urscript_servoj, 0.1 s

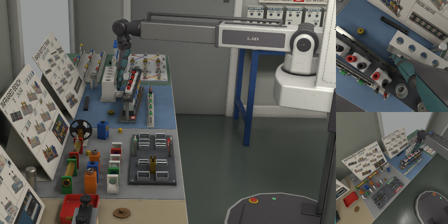R joints 1 88 311 3 -100 -11, 761 11 98, -74 -6 -67, 65 18 -74, 26, tips 56 104 75, 27 141 92, 4 149 97, -18 141 93, -40 120 81. Torso joints 640. Base. Camera 61 2127 849, 23 -90 -38, -96 -26 3
servoj([0.0160, 1.5360, 0.311, 0.0597, -1.7437, -0.1859])
rq_move(183)
set_thumb([0.056, 0.104, 0.075])
set_index([0.027, 0.141, 0.092])
set_middle([0.004, 0.149, 0.097])
set_ring([-0.018, 0.141, 0.093])
set_little([-0.040, 0.120, 0.081])
set_torso([0.640])
set_base([0.000, 0.000, 0.0000])

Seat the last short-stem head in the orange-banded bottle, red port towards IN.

servoj([0.0191, 1.5270, 0.315, 0.0990, -1.7501, -0.1902])
rq_move(184)
set_middle([0.004, 0.149, 0.098])
set_ring([-0.018, 0.142, 0.093])
set_base([0.000, 0.000, -0.0001])
